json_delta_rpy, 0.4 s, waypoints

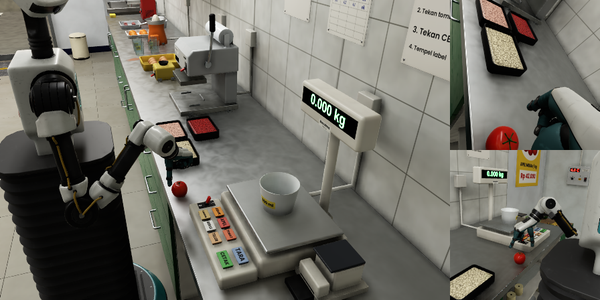R 351 -168 97, 4 4 -100, 64 76 5, 68, tips 15 -10 123, 15 102 125, 6 44 75, -10 40 66, -22 39 60. Camera 154 -1272 819, 28 82 -49, 95 -32 0

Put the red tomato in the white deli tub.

{"arm": {"position": {"x": 0.0, "y": -0.1, "z": -20.0}, "rotation": {"roll": 0.0, "pitch": -0.2, "yaw": -0.9}, "grip": 0.57, "thumb": {"thumb_x": 0.2, "thumb_y": 7.7, "thumb_z": 1.6}, "index": {"index_x": 0.0, "index_y": -10.2, "index_z": 0.9}, "middle": {"middle_x": 0.0, "middle_y": 0.0, "middle_z": -0.1}, "ring": {"ring_x": 0.2, "ring_y": 0.8, "ring_z": 0.6}, "little": {"little_x": 0.3, "little_y": 0.0, "little_z": 0.0}}}
